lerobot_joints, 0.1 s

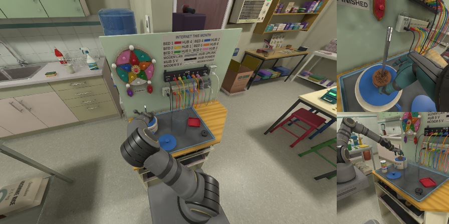R joints -56 48 -49 99 -10 12 108, 611 94 152, 45 27 -85, 51 -86 0, 47, tips 12 -1 105, 13 80 105, 6 37 62. Torso joints 570. Base. Head -18 44. Camera 18 134 766, 68 -22 -69, -31 -95 0
{"j1.pos": -55.5, "j2.pos": 47.9, "j3.pos": -48.6, "j4.pos": 99.3, "j5.pos": -9.7, "j6.pos": 12.2, "j7.pos": 107.8, "grip.pos": 58, "thumb_x.pos": 12.5, "thumb_y.pos": -0.9, "thumb_z.pos": 104.8, "index_x.pos": 12.8, "index_y.pos": 79.9, "index_z.pos": 105.3, "middle_x.pos": 5.6, "middle_y.pos": 36.8, "middle_z.pos": 62.4, "t1.pos": 569.8, "forward.pos": 0.0, "left.pos": 0.0, "turn_left.pos": 0.0, "pan.pos": -18.0, "tilt.pos": 44.0}

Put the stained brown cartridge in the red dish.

{"j1.pos": -55.3, "j2.pos": 48.6, "j3.pos": -48.3, "j4.pos": 98.8, "j5.pos": -9.5, "j6.pos": 12.0, "j7.pos": 108.1, "grip.pos": 58, "thumb_x.pos": 12.3, "thumb_y.pos": -0.6, "thumb_z.pos": 104.8, "index_x.pos": 12.8, "index_y.pos": 79.8, "index_z.pos": 105.4, "middle_x.pos": 5.6, "middle_y.pos": 36.8, "middle_z.pos": 62.5, "t1.pos": 569.8, "forward.pos": 0.0, "left.pos": 0.1, "turn_left.pos": 0.0, "pan.pos": -17.9, "tilt.pos": 44.0}
